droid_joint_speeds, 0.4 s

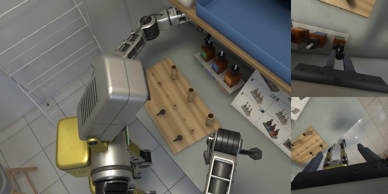R joints 128 38 -99 104 -58 97 -114, 379 -138 1209, 0 0 -100, 0 -100 0, 110. L joints 87 54 -79 52 81 -96 -160, 522 495 1034, -1 3 -100, -40 92 4, 24. Torso joints 469. Base. Camera 242 -325 2049, -6 48 -88, 98 -12 -13

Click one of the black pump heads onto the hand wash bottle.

[0.00, 0.00, 0.00, 0.00, 0.00, 0.00, 0.00, 0.00, -0.01, 0.02, 0.02, 0.01, 0.03, 0.02, 0.00, 0.88, 0.000, 0.000, 0.000, 0.000]
